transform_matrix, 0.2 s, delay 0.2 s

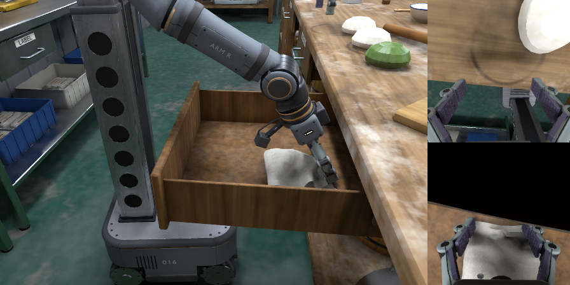R 394 -349 659, 49 4 -87, 5 -100 -1, 82. L 531 217 855, 0 0 -100, 0 -100 0, 106. Camera 164 -908 1079, 0 84 -54, 100 -1 -3
right matrix: 0.871 0.052 0.488 0.394 0.039 -0.999 0.036 -0.349 0.489 -0.012 -0.872 0.659; gripper: 0.082
left matrix: 1.000 -0.001 -0.001 0.531 -0.001 -1.000 0.002 0.217 -0.001 -0.002 -1.000 0.855; gripper: 0.106

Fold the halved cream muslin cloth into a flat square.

right matrix: 0.875 0.051 0.482 0.393 0.008 -0.996 0.092 -0.349 0.484 -0.077 -0.872 0.659; gripper: 0.076
left matrix: 1.000 -0.001 -0.001 0.532 -0.001 -1.000 0.001 0.216 -0.001 -0.001 -1.000 0.855
